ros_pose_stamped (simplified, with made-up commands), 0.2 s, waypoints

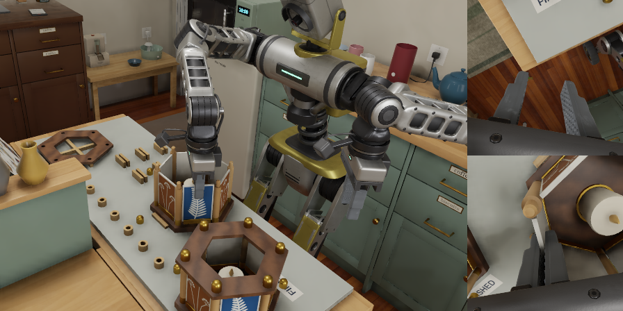R 483 84 122, 0 0 -100, -50 -86 0, 3. L 366 396 231, 0 -1 -100, -65 -76 0, 38. Base. Camera 1009 726 735, -60 -61 -52, -75 66 8
right_pose: {position: {x: 0.4834, y: 0.0840, z: 0.1219}, orientation: {x: 0.966, y: -0.260, z: -0.001, w: 0.001}}
right_gripper: {position: 0.0031}
left_pose: {position: {x: 0.3660, y: 0.3962, z: 0.2312}, orientation: {x: 0.939, y: -0.345, z: 0.002, w: 0.002}}
left_gripper: {position: 0.0377}
base: {forward: 0.0000, left: 0.0000, turn_left: 0.000}

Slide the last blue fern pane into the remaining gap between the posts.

right_pose: {position: {x: 0.4834, y: 0.0840, z: 0.1149}, orientation: {x: 0.966, y: -0.260, z: -0.001, w: 0.000}}
right_gripper: {position: 0.0000}
base: {forward: -0.0001, left: 0.0000, turn_left: 0.000}
